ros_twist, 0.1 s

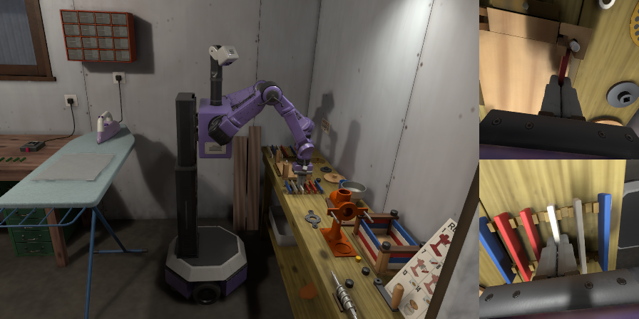R 485 -235 27, 0 0 -100, -100 0 0, 6. L 567 43 64, 0 0 -100, 100 0 0, 6. Base. Camera 10 -1675 760, 10 92 -38, 100 -9 4

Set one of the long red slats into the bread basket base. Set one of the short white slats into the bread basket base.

right_twist: {linear: {x: 0.000, y: 0.000, z: 0.000}, angular: {x: 0.00, y: 0.00, z: 0.00}}
right_gripper: {position: 0.000}
left_twist: {linear: {x: 0.000, y: 0.002, z: -0.053}, angular: {x: 0.00, y: 0.00, z: 0.00}}
left_gripper: {position: 0.000}
cmd_vel: {linear: {x: 0.000, y: 0.000}, angular: {z: 0.00}}
